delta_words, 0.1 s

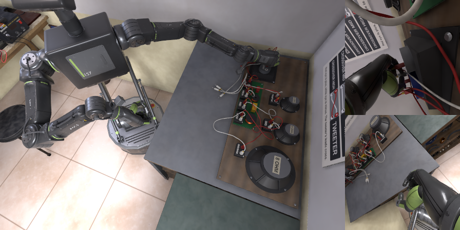R -163 633 369, 46 49 74, 42 62 -67, 11, tips 18 28 107, 18 65 107, 7 44 74, -10 40 66, -22 39 59. L 489 729 711, 67 38 64, -70 5 71, 0, tips 14 -36 106, 19 -55 109, 7 -45 63, -10 -43 56, -22 -41 51. Base. Camera 807, -8 88 46, 100 9 0

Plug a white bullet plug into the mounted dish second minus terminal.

R right 1 tipaway 0 open 1t500500500i500500500m500500499r500500500l501500500 L left 2 down 13 away 2 tipleft 1t507483490i504518488m500500501r500500500l500499500 B500500500
